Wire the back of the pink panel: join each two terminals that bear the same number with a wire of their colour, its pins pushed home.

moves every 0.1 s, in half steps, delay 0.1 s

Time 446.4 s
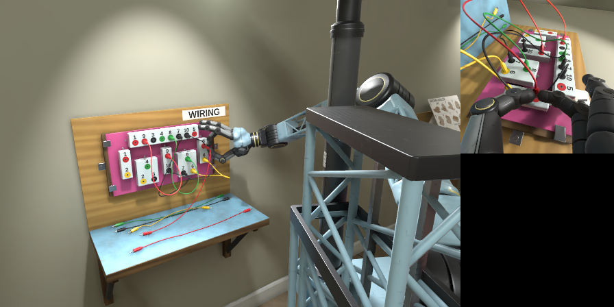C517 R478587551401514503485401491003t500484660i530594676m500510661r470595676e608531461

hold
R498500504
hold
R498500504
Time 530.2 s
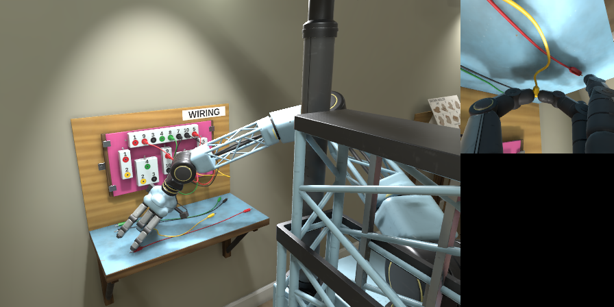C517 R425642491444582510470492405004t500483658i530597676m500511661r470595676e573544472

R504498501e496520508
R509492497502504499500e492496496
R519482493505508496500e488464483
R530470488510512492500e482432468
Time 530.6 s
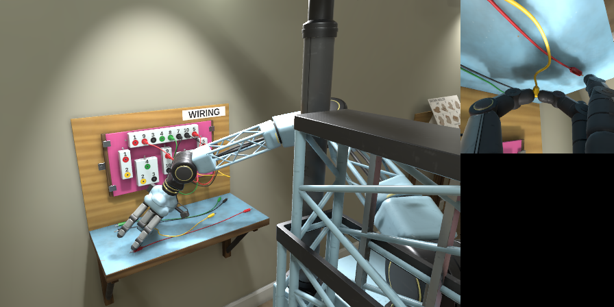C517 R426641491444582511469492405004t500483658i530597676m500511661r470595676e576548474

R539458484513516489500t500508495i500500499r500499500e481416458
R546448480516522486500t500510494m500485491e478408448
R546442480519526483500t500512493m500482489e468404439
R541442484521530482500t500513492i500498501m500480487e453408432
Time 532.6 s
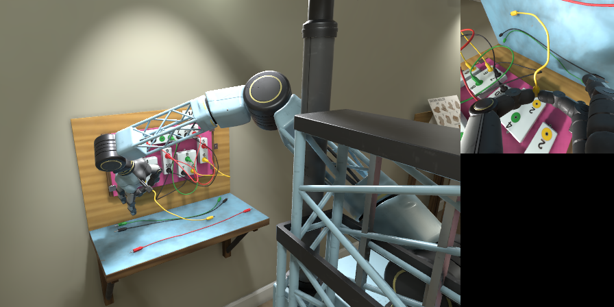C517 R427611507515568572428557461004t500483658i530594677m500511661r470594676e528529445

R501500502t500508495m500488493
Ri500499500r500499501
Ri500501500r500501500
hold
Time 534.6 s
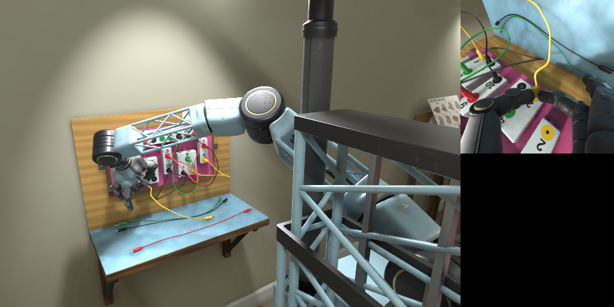C517 R421611515514569571430558457004t500483658i530594676m500511661r470594676e526538449

R500504506
R500502506
hold
R499500504
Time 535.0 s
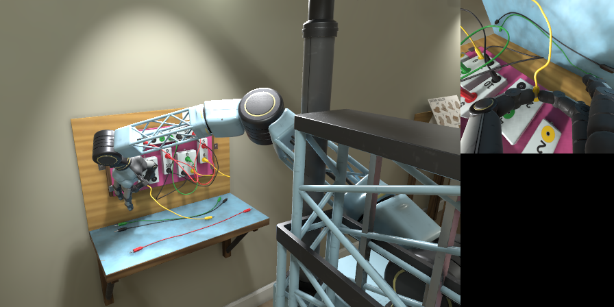C517 R420611517514569571431558457004t500483658i530594676m500511661r470594676e525539450

hold
R499500504
R499500504t500509494m500486492r500501500
R499500504t500511493m500484490
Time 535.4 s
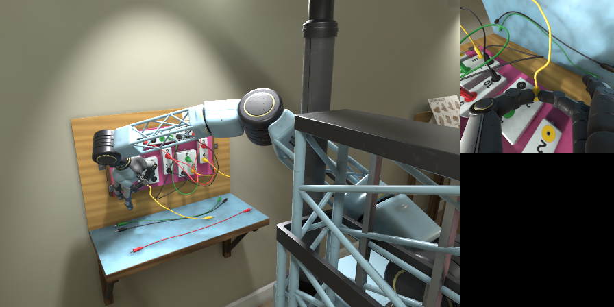C517 R420611517514569571431558457004t500483658i530594676m500511661r470594676e525539449

R499500504t500512492m500481488
R499500504t500514491m500479486
R498500505t500515490m500477484
R499500504t500516489m500476483
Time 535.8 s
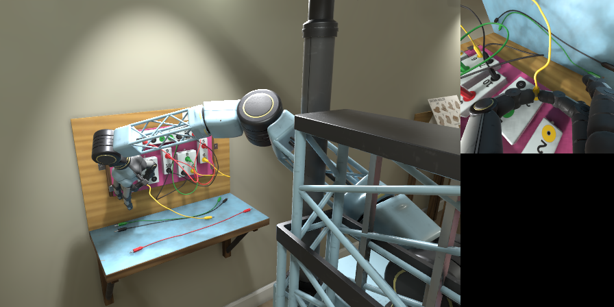C517 R420611518514569571431558457004t500483658i530594676m500511661r470595676e524540449

hold
hold
Rt500508495m500487493
Rt500500501m500499500
Rt500499500m500501500
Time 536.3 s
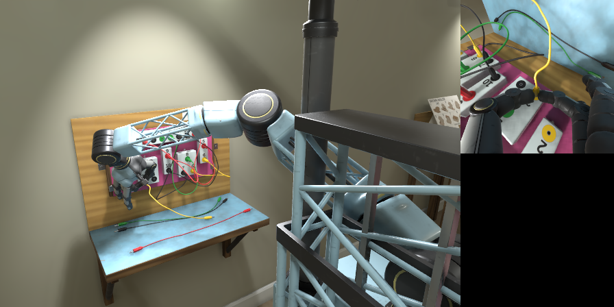C517 R419611518514569571431558457004t500483658i530594676m500511661r470595676e524540449

hold
Rt500498500m500502500
Rt500498500m500502500
Rt500495500i500502499m500505500r500502499
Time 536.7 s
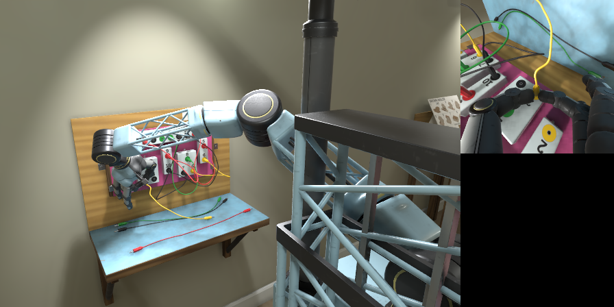C517 R419611518513569571431558457006t500482658i530594676m500512661r470595676e524540449

Rt500496500i500515492m500506500r500512493
Rt500499499i500520489r500522487
Ri500517490m500503499r500523486
Ri500514490m500501499r500519487
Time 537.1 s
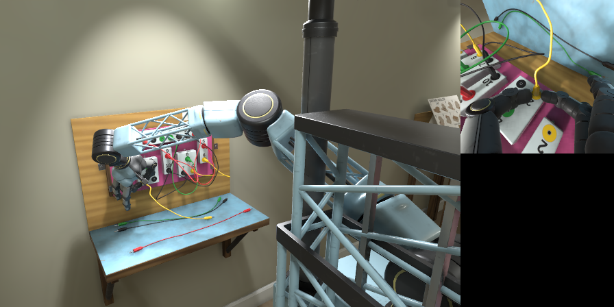C517 R419611518513569571431558457015t500479658i530607670m500517661r470606670e524540449

Ri500511491
R504502499i500509493
R508504497498500501500
R511506494i500503498
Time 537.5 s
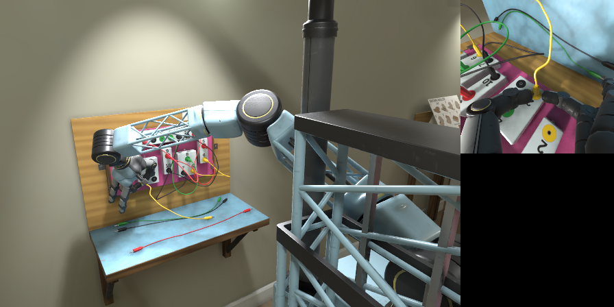C517 R419611518513569571431558457015t500480657i530622659m500518660r470624658e524540449

R516506490
R517506488
R518506490
R516508492
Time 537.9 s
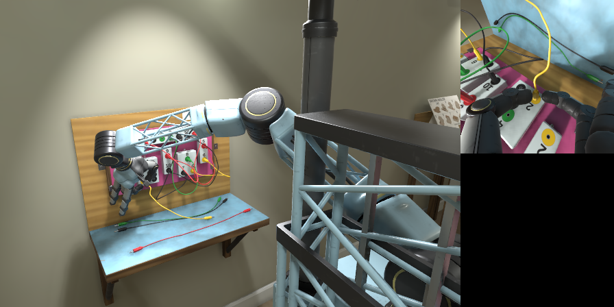C517 R422612516513570571430557457015t500480657i530625657m500518660r470624657e526538450

R513508494
R511504494
R505502496
hold
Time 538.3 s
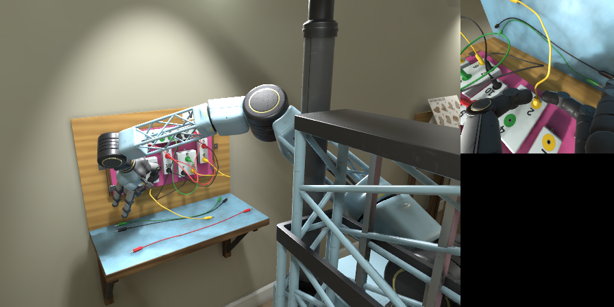C517 R424613515513570571430557457015t500480657i530625657m500518660r470624657e528537450

hold
R504500499t500503500m500497500
R505498496t500505500m500495500e487512498
hold
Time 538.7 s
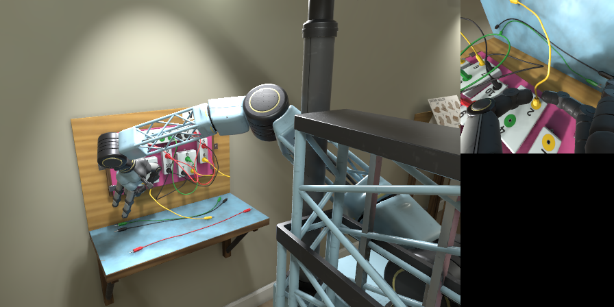C517 R424613514513570570430557457013t500481657i530625657m500517660r470624657e528536450

R502502499t500504500m500495500
R501502504t500503500m500495500
R499502504t500503500m500495500
R499504509t500504500m500495500
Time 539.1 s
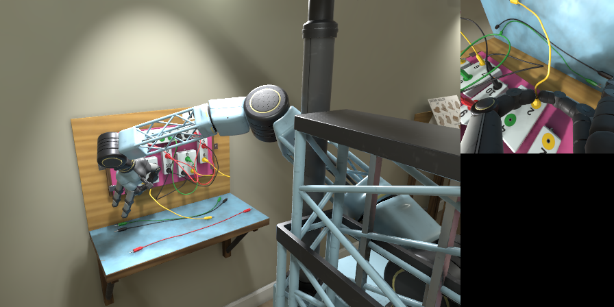C517 R424613514513570570430557457003t500485658i530625657m500511660r470624657e529537451

R498504511t500502499m500495498
R497504516t500508495i500496503m500486491r500497503
R496504518t500514492i500493506m500477485r500493506
R497504516t500515491i500492506m500476484r500491508
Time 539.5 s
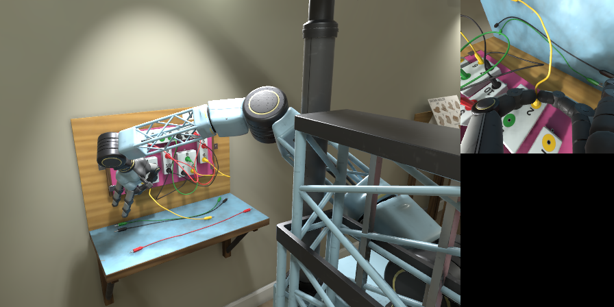C517 R423613516513570570430557456000t500487657i530622659m500510659r470623659e528538451

R496502514i500492506r500492506
R496504514i500492506r500491506
Rt500514492i500492505r500494504
Ri500492505r500498501
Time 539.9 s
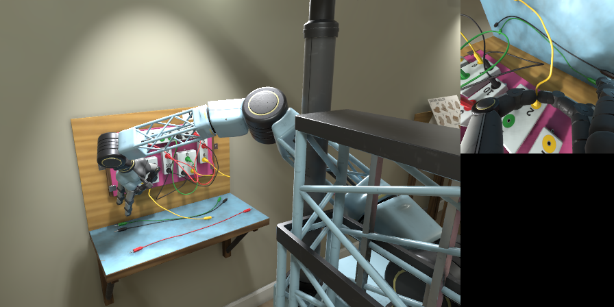C517 R423613516513570571430557457000t500487656i530613666m500509659r470608670e527538451

Ri500492505
Ri500492505
R490502514i500492505
R486500513i500493504r500505497
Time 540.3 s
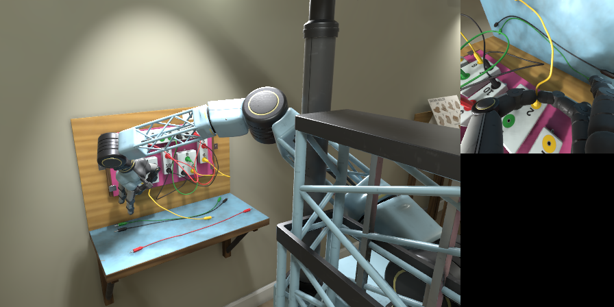C517 R423613516513570571430557457000t500487656i530603673m500509659r470603674e527538451

R486504513
R486510515
R491512518
R497512520
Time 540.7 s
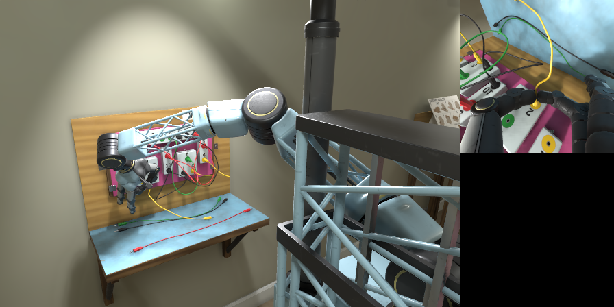C517 R423614516513569571430557457000t500486656i530598675m500508658r470607671e527539451

R500506523
R502502525
R502496523
R501492521
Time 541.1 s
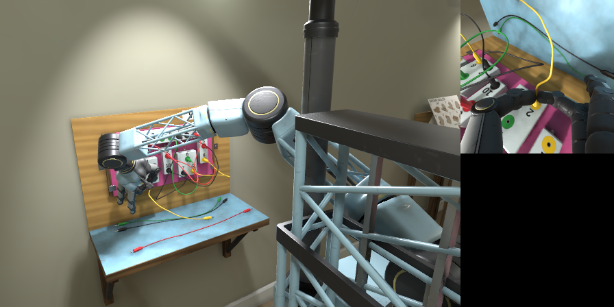C517 R423614516513569571431557456000t500487655i530598676m500509658r470608671e528538451

R496492518
R493492515
R494498513
R495502510
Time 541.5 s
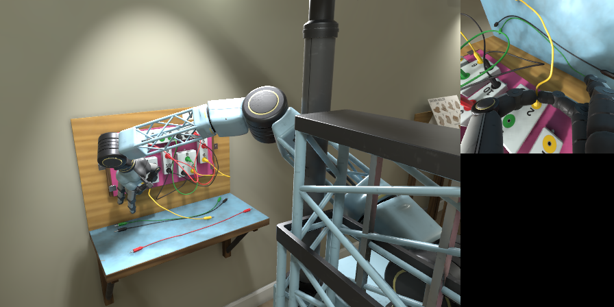C517 R423613516513570571431557456000t500487656i530598676m500509658r470608671e527538451

R497504510
hold
R498502511
hold
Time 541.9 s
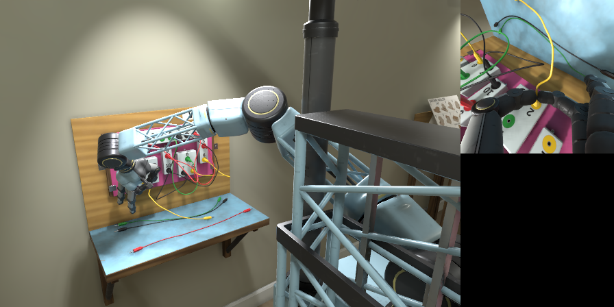C517 R423613516513569571430557457000t500487656i530598676m500509658r470608671e527538450

Rt500513493m500477486
R500502511t500508495i500506496m500485491r500505497
R499502509t500498500i500519488m500500498r500510493e483518500
R501500504t500491502i500520487m500510502
R503498497t500489503i500519487m500512502r500515488
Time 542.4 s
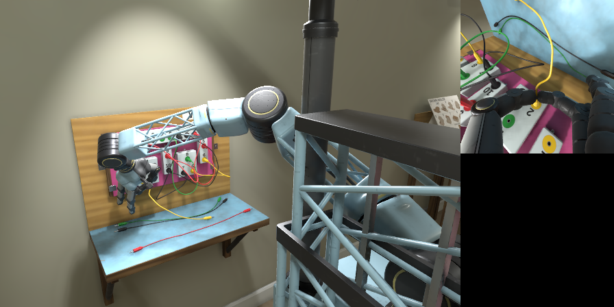C517 R423613516513569571431557457000t500486656i530604672m500510658r470610669e527538451

R509490484t500489503i500512490m500512503
R515482469t500495501m500506501r500508493
R523476458t500499500m500501500
R530478447i500505496m500499500e511470488
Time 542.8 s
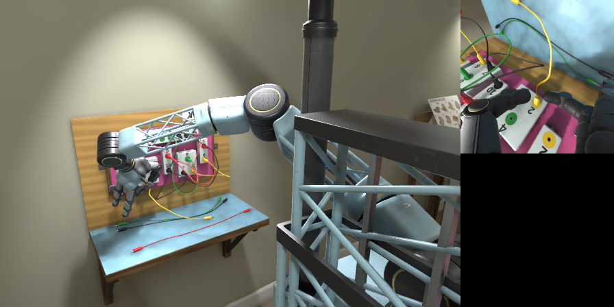C517 R424611513513570571430557457023t500476658i530621660m500522660r470624658e529536450

R539482436i500505496e517466488
R548492426e521462486
R557506421500502500500e523462486
R565518420500504500500e521468488
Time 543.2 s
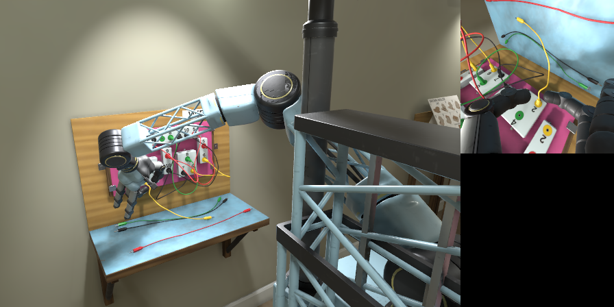C517 R431608501513569571430557457021t500476658i530624658m500521660r470625657e536527449

R572524428499508503500e522472490
R581526442500514506500e525474493
R592524461501520510500e533476497
R601524480502524512500e538478499
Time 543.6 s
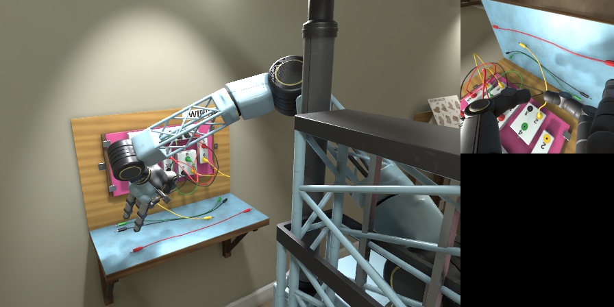C517 R445612486514569571427556460021t500476658i530625657m500521660r470625657e544519447

R609522498503528514500e546480503
R612522512501530515500e549482506
R614526522501530515500e549486508
R612528531503530514500e549488508
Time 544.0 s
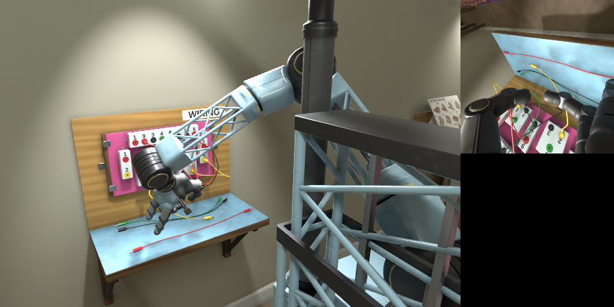C517 R466616484520569570416549475021t500476658i530625657m500521660r470625657e556513447

R609532534503530516500e548494509
R604534538503528516500e546498511
R600538539503528516500e541504513
R592540538503530516500e535508515
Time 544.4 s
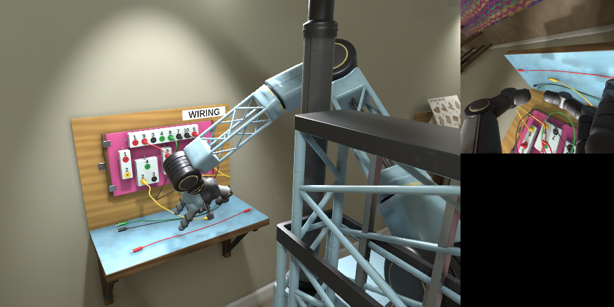C517 R488622491526570567408539495021t500476658i530625657m500521660r470625657e569510449

R580540534503532516500e523514517
R564540533504532518500e515520520
R545538527504534518500e503524520
R528534520504534518500e493528522
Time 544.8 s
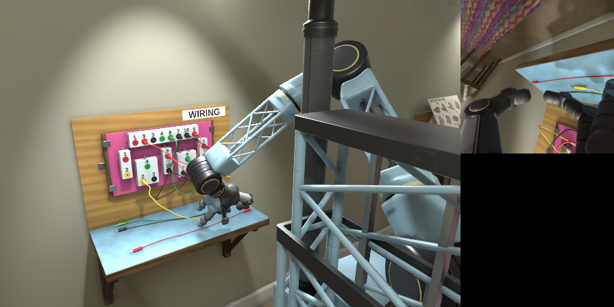C517 R505630498532571563405528516021t500476658i530625657m500521660r470625657e578512452

R510528516506534517500
R498526513507534519500
R485522512505534520500
R476520510505534520500
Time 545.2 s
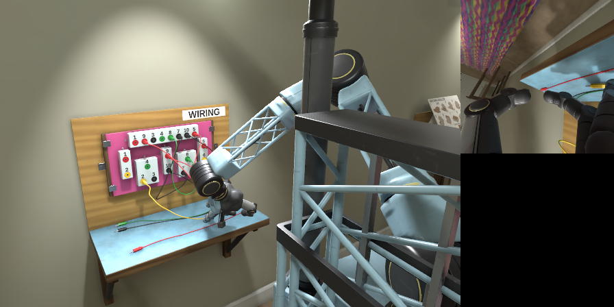C517 R508636501537573557409515540021t500476658i530625657m500521660r470625657e577517457

R470518511505532520500
R464516513505532520500e462536518
R460512514505534520500e460538518
R456512513505534520500e455538516
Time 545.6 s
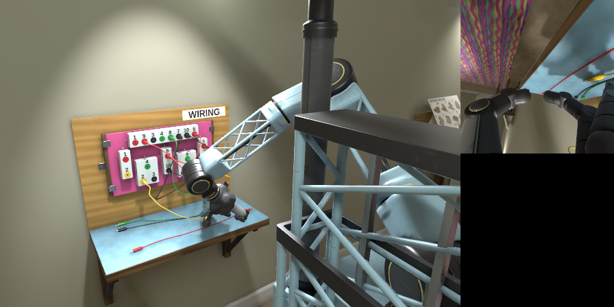C517 R502639503540576551420502560021t500476658i530625657m500521660r470625657e572523460

R454512514506532517500e453534512
R455510516506530517500e455532509
R458508514505526515500e460528508
R468506511505520513500
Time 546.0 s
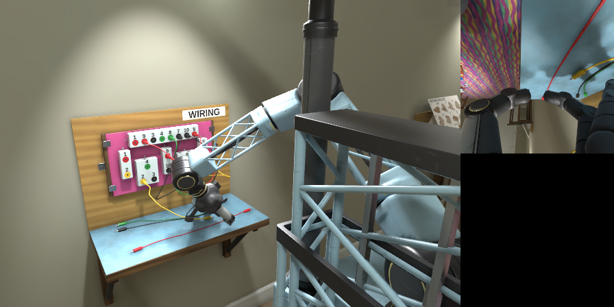C517 R492642506542580544437490577021t500476658i530625657m500521660r470625657e566530463

R479506507503514509500
R487504507502508506500
hold
R498500501
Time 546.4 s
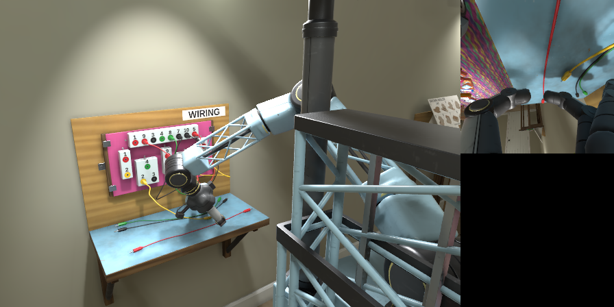C517 R487643508541582541448484584021t500476658i530625657m500521660r470625657e562533464

hold
hold
R499504509500498500500
R494506519500494500500
R483510536500488500500
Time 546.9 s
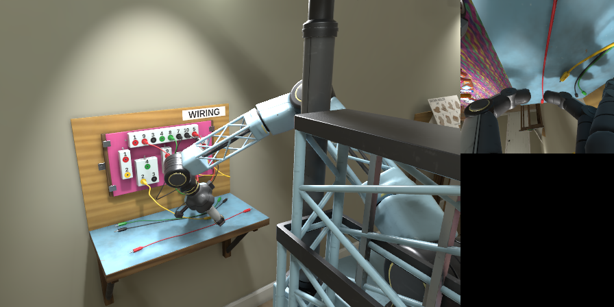C517 R486642508541582541447484583021t500476658i530625657m500521660r470625657e562533464

R476514547500482500500
R472518554501482502500e481532511
R474518552501484502500e481534511
R480518541501490502500
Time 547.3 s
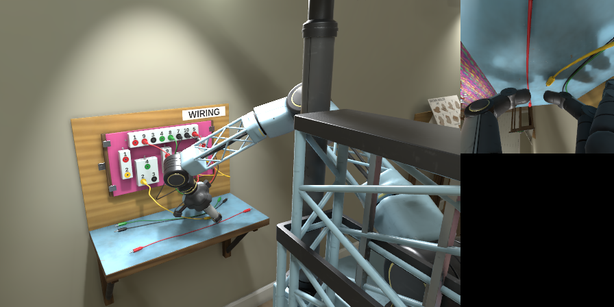C517 R482645517537582545439485578021t500476658i530625657m500521660r470625657e560537466

R486520528
R495522515
R499524504500498500500
R500518500
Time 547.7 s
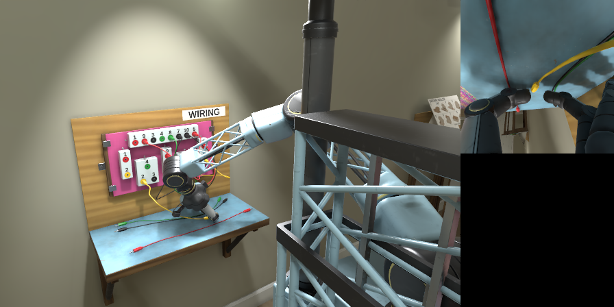C517 R478649524534582546436484575021t500476658i530625657m500521660r470625657e558542467

R502512499
hold
hold
hold
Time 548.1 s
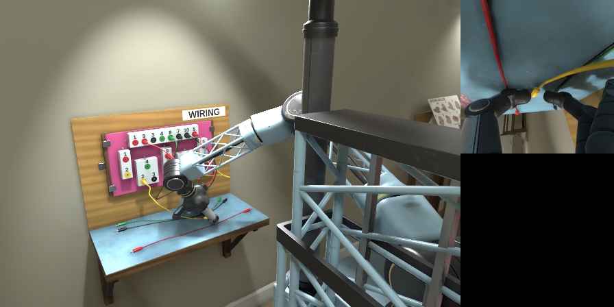C517 R478651523534582546435485575021t500477657i530625657m500521660r470625657e557543468

hold
R497506499t500502501m500497500
R495506498t500504501m500495500
R495506498m500495500
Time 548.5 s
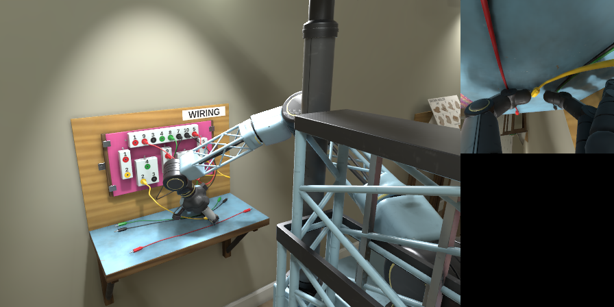C517 R478651523534582546435485575020t500477657i530625657m500521660r470625657e557543468

Rt500504500m500495500
R500506500t500503500m500495500
Rt500503500m500495500
R500502500t500503500m500495500
